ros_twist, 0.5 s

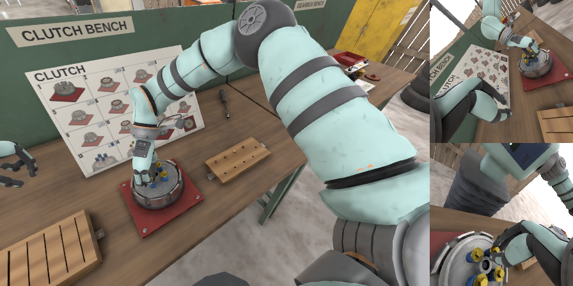R 435 -44 125, 0 0 -100, -78 63 0, 12, tips 13 25 105, 20 49 106, 5 50 106. L 478 176 221, 0 -1 -100, -61 79 -1, 5, tips 13 -27 105, 13 -52 106, 6 -37 62. Base. Head -29 41. Camera 118 -40 550, 60 -37 -71, -48 -87 5

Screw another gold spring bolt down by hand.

right_twist: {linear: {x: 0.000, y: 0.001, z: 0.002}, angular: {x: 0.00, y: 0.01, z: -0.55}}
right_gripper: {position: 0.000}
right_thumb: {thumb_x: 0.002, thumb_y: 0.020, thumb_z: -0.004}
right_index: {index_x: -0.001, index_y: -0.006, index_z: -0.002}
right_middle: {middle_x: 0.000, middle_y: -0.005, middle_z: -0.003}
left_twist: {linear: {x: -0.001, y: 0.000, z: 0.000}, angular: {x: 0.00, y: 0.00, z: 0.00}}
left_gripper: {position: 0.005}
left_thumb: {thumb_x: 0.000, thumb_y: 0.000, thumb_z: 0.000}
left_index: {index_x: 0.000, index_y: 0.000, index_z: 0.000}
left_middle: {middle_x: 0.000, middle_y: 0.000, middle_z: 0.000}
cmd_vel: {linear: {x: 0.000, y: 0.000}, angular: {z: 0.000}}
head: {pan: 0.00, tilt: 0.00}
